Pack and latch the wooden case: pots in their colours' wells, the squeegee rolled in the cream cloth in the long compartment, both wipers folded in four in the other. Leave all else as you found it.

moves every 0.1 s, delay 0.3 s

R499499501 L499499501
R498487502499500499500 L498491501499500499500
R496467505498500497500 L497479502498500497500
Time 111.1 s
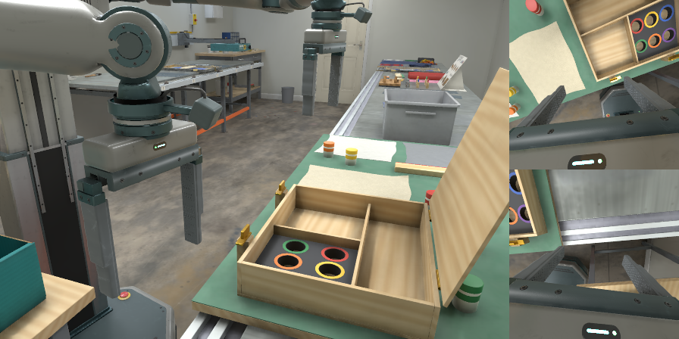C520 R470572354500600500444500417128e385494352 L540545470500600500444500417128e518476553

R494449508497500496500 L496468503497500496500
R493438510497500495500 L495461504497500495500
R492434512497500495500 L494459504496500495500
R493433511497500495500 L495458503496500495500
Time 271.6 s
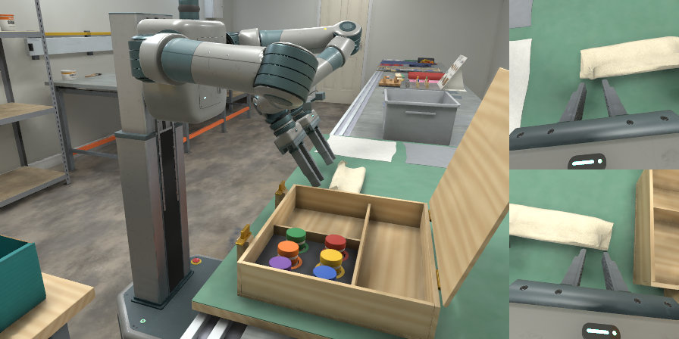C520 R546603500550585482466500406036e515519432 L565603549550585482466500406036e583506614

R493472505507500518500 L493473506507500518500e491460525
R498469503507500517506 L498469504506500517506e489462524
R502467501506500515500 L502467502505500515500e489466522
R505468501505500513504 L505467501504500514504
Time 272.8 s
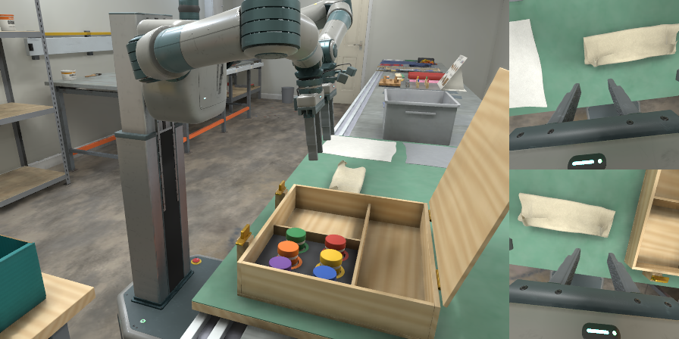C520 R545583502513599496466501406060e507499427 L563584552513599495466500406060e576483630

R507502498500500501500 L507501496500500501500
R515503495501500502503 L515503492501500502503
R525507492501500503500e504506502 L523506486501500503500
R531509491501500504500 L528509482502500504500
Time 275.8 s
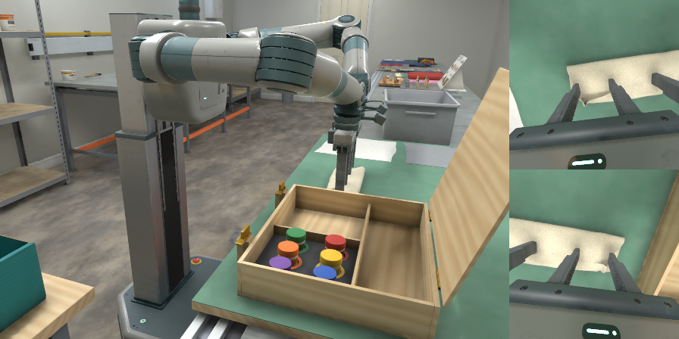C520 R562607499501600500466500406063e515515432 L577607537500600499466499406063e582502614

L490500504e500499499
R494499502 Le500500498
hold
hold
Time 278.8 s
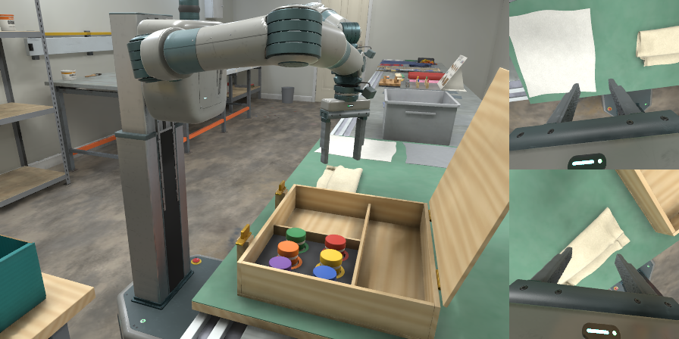C520 R564589509500600500404500473099e519504440 L581571594500600499466499406063e560488675

R506506512500523500504
R505507512501523500500
R505508511501522500503
R504508510500521499500
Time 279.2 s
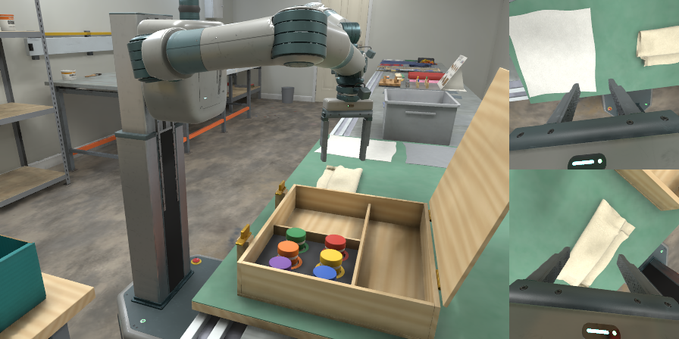C520 R567590513500600499400500498108e523505444 L581571594500600500466500406063e560488675

R504507509500519499500e507502510
R503505507500515499500
R502504505500512500500
hold
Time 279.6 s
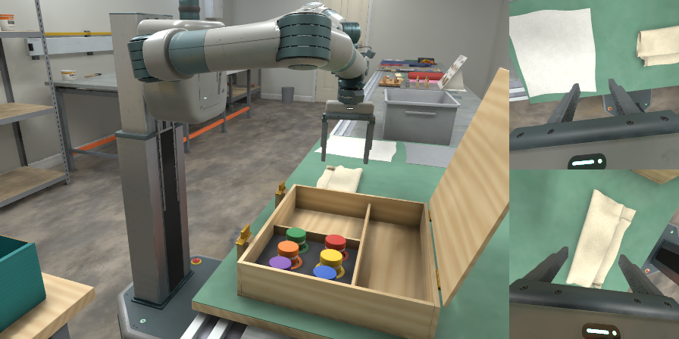C520 R569593517500600500402500521111e525506447 L581571594500600500466500406063e561488675

hold
hold
hold
R499499500
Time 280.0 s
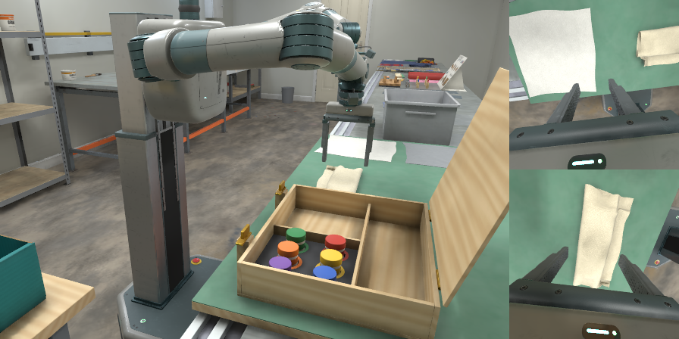C520 R569595518500600500406500533111e526506448 L581571594500600500466500406063e561488675

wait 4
L498498498
hold
hold
hold
L499499500
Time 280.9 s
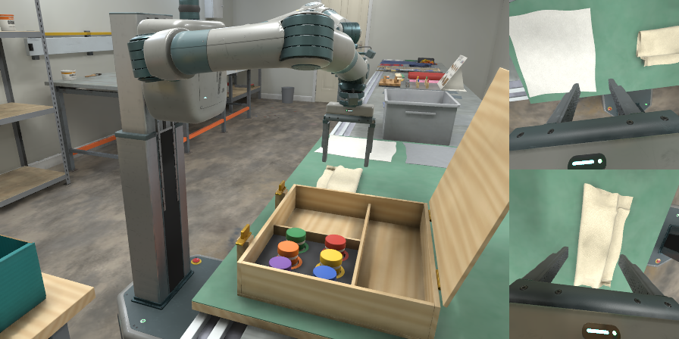C520 R570595518500600500406500534111e526506449 L581571594500600500466500406063e561488675

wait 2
R499505499
R499512498500500500497
R500522497
R500529497500500500497
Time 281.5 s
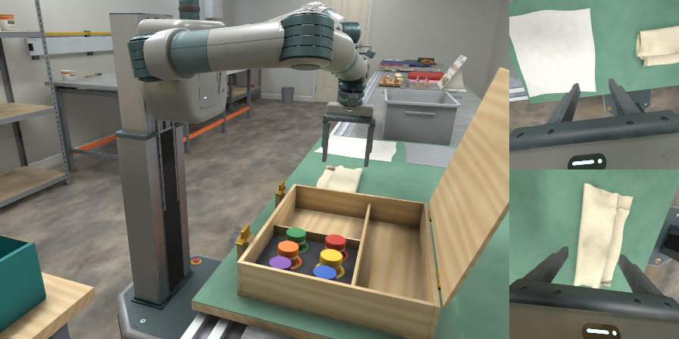C520 R570595518500600500406500534111e526506449 L581571594500600500466500406063e561488675

R500533497
R500533498
R500528498
R500521499
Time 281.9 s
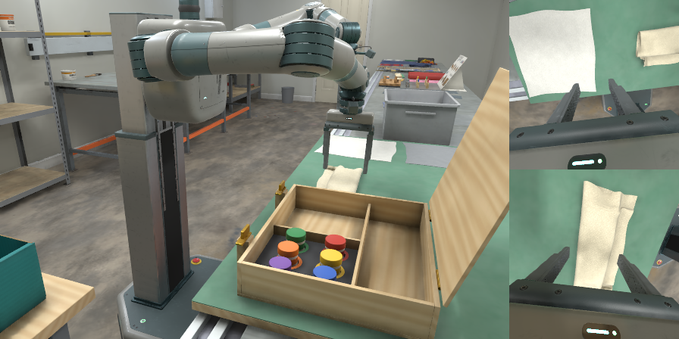C520 R570604518499600500406500534105e527511449 L581571594500600500466500406063e561488675

R499513499
hold
hold
hold
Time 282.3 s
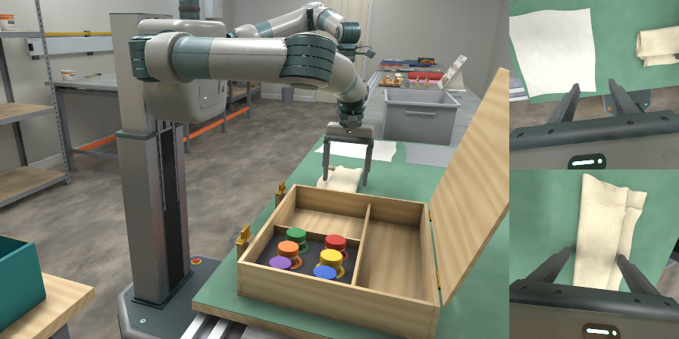C520 R570610517499600500406500534105e527516449 L581571594500600500466500406063e561488675

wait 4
R499500499
hold
hold
R499499499500500499494
hold
R499499500500500499494
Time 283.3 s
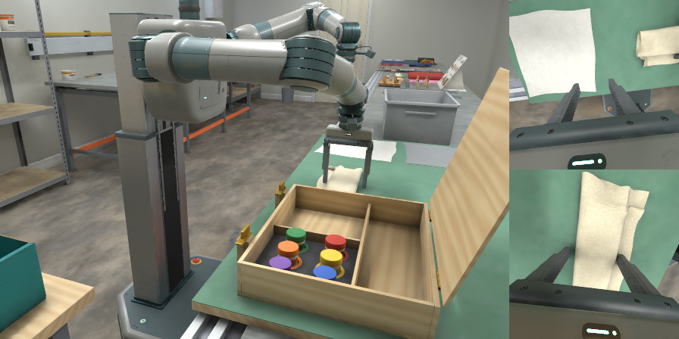C520 R570611517500600500406500534105e527517449 L581571594500600500466500406063e561488675

hold
R499499500500500500494
hold
R498499499500500500494
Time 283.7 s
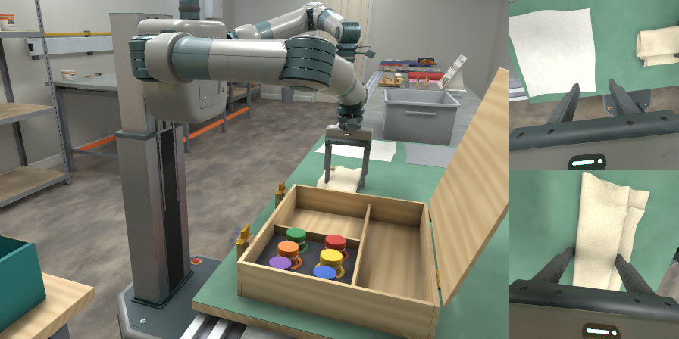C520 R570611517500600500406500534093e527517449 L581571594500600500466500406063e561488675

hold
R499499499500500500494
hold
R499499500500500500494
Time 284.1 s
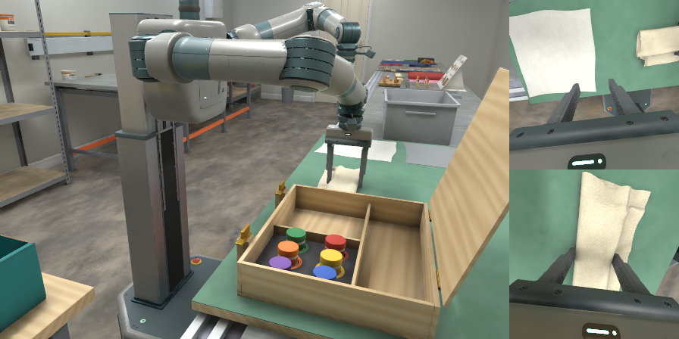C520 R570611517500600500406500534081e527517449 L581571594500600500466500406063e561488675

hold
hold
hold
R499499499500500500494
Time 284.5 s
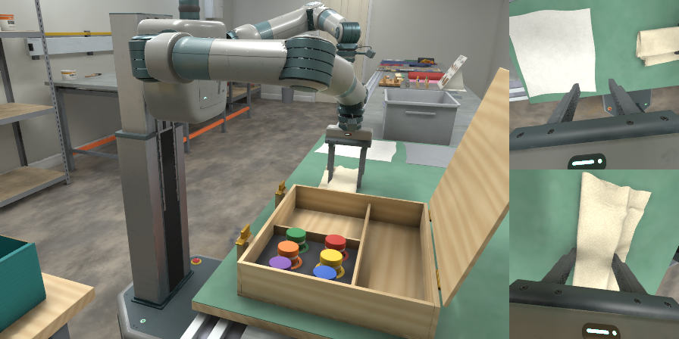C520 R570611517500600499406500534074e527517449 L581571594500600500466500406063e561488675

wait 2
R499493499
R499487499
R499478499
R499471499
R499464498e496478496
R499460497e496476497
